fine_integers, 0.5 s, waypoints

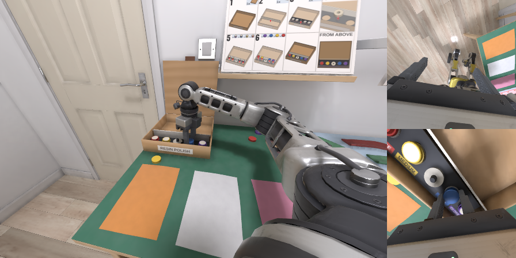R 459 -356 51, 0 0 -100, 21 -98 0, 35. L 329 234 379, 0 0 -100, 0 -100 0, 110. Base. Head -42 30. Camera 107 -61 371, 64 -58 -50, -67 -74 0
45853,-35587,5068,-31233,-3328,52,3537,32900,23356,37857,31415,23,11,11000,0,0,0,-7334,5232

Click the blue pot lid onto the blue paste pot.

45888,-35577,3667,-31234,-3327,53,2563,32904,23356,37854,31414,23,11,11000,-12,0,0,-7330,5230
